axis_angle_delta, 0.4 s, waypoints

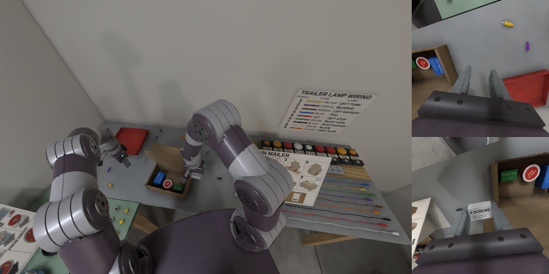R 362 -77 166, 4 -6 -100, 49 87 -3, 48. L 545 279 162, 1 0 -100, 77 64 0, 42. Base. Camera 17 -22 859, 63 -19 -76, -29 -96 0

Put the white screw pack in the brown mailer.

right position: 6.3 9.2 -4.2; rotation: 0.75 -0.28 -0.59 2.7; gripper: 3.6
left position: 0.0 0.0 0.0
base: 0.0 0.0 0.0
